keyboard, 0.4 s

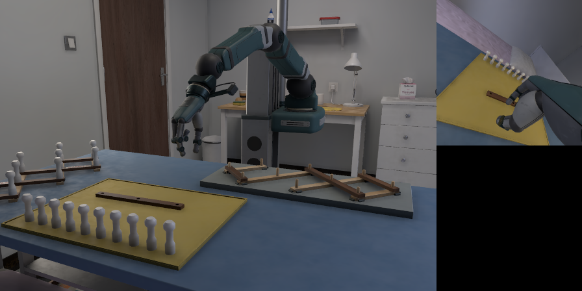R -76 219 931, 5 100 -5, -65 -1 -76, 18, tips 15 24 124, 15 69 125, 7 44 74. Base. Camera 1127, 0 22 98, 100 1 0

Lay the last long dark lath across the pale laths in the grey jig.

> x1 B -126 -7 6.4
